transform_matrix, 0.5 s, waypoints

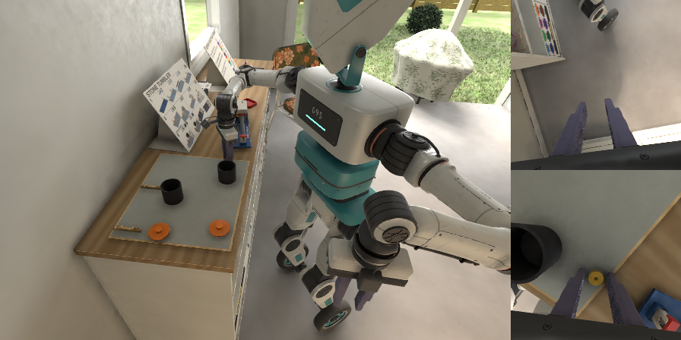R 325 -296 24, -1 0 -100, -4 -100 0, 38. L 340 430 178, 0 0 -100, -82 58 0, 32. Base. Camera 640 590 750, -34 -69 -64, -90 43 2
right matrix: 0.999 -0.039 -0.006 0.325 -0.039 -0.999 -0.003 -0.296 -0.006 0.003 -1.000 0.024; gripper: 0.038
left matrix: -0.576 -0.817 0.000 0.340 -0.817 0.576 0.002 0.430 -0.002 0.001 -1.000 0.178; gripper: 0.032
base: 0.000 0.000 0.000

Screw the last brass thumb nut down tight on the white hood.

right matrix: 1.000 -0.031 -0.005 0.325 -0.031 -1.000 -0.004 -0.297 -0.005 0.004 -1.000 0.023; gripper: 0.000
left matrix: -0.576 -0.818 0.000 0.340 -0.818 0.576 0.002 0.429 -0.002 0.001 -1.000 0.178
